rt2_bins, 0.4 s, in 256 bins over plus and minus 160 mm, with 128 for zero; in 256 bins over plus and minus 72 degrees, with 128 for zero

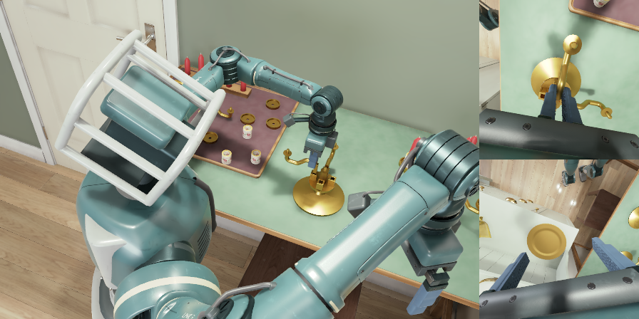R 372 -305 473, 0 0 -100, 0 100 0, 110. L 476 227 131, 0 0 -100, 56 83 0, 11. Base. Camera 58 -603 1040, 17 68 -71, 98 -20 4

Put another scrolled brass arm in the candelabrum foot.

0 128 128 128 128 128 128 0 128 127 113 128 128 128 255 128 128 128
